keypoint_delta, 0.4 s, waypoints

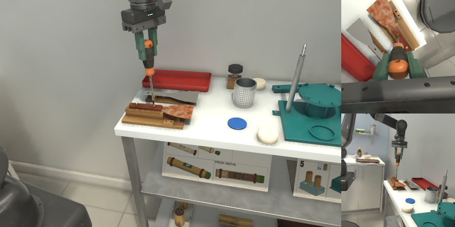R -76 269 675, 0 100 0, -69 -1 -72, 31. Base. Camera 492, -3 58 82, 100 5 0

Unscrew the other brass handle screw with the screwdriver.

R501507500478499477521499522 B501500500
